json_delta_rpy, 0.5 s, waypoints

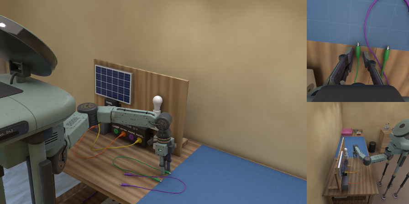R 707 -213 20, 1 -9 -100, -99 -10 0, 28. Base. Camera -329 -792 809, 79 50 -36, 56 -83 6

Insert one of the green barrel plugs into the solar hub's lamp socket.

{"arm": {"position": {"x": 0.0, "y": 0.0, "z": -1.0}, "rotation": {"roll": 0.0, "pitch": 0.2, "yaw": 0.0}, "grip": 0.00}, "base": {"forward": 0.1, "left": 0.0, "turn_left": 0.0}}
